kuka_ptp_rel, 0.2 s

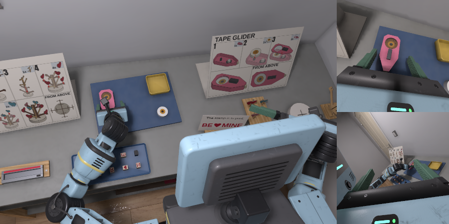R joints 110 41 -14 142 -97 74 62, 362 -105 438, 53 84 -10, 77 -53 -36, 110. L joints 80 45 -44 110 -152 76 47, 650 275 60, 76 2 -65, 1 -100 -1, 84. Torso joints 305. Base. Camera 161 274 1124, 36 -20 -91, -22 -97 13

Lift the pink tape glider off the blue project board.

R: PTP_REL {A1 -0.07, A2 0.04, A3 0.06, A4 -0.01, A5 0.04, A6 -0.02, A7 -0.06}
L: PTP_REL {A1 -1.37, A2 0.72, A3 0.07, A4 -0.65, A5 -0.20, A6 -2.23, A7 -0.50}
